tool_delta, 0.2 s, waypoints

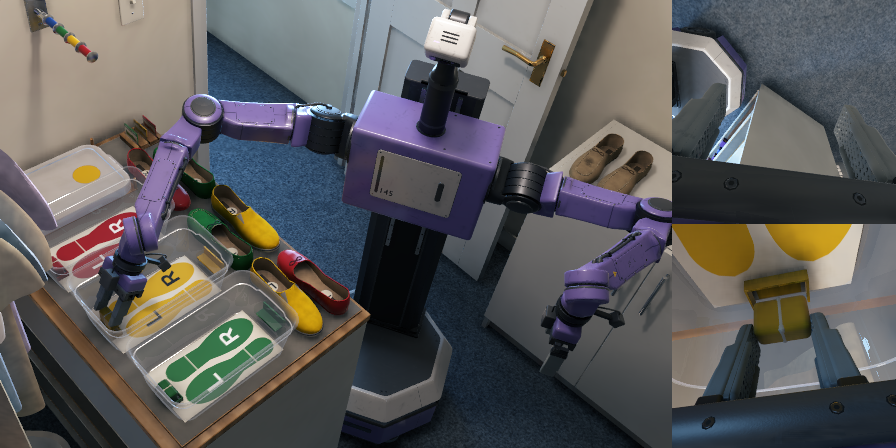R -353 1331 958, -34 88 -34, 71 0 -71, 45. L 583 1224 858, 0 100 0, -30 0 -95, 94. Base. Camera 2204, 8 72 69, 99 -11 0

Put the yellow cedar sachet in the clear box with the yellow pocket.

R497498506500500500497 L500500500 B500500500
